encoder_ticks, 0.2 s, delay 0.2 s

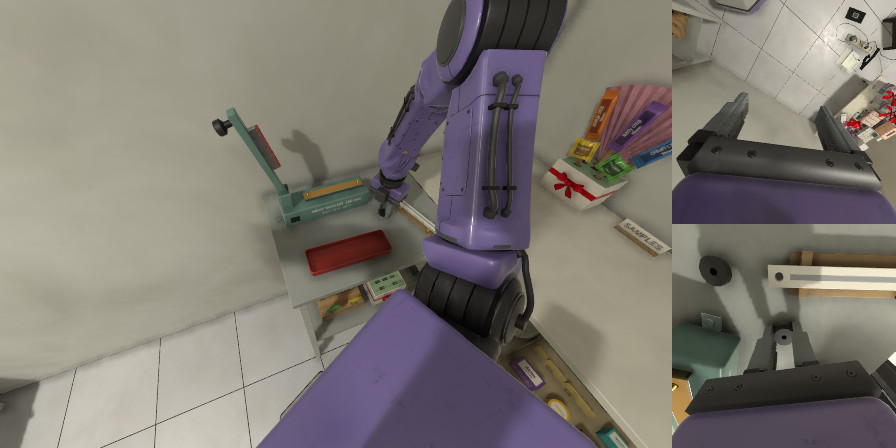R joints 153 25 -37 116 5 -32 -126, 346 -505 16, 0 0 -100, -100 -7 0, 25. L joints 158 -14 -40 93 53 -95 -12, 459 401 302, 0 0 -100, 0 100 0, 94. Torso joints 673. Head -45 52. Camera 103 -53 582, 43 -43 -79, -71 -71 0
3789,2332,1629,3366,2105,1680,613,25,3850,1890,1594,3106,2653,968,1916,94,673,1536,2640

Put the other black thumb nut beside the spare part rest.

3799,2325,1625,3368,2107,1669,616,41,3850,1890,1594,3106,2653,968,1915,94,673,1537,2640
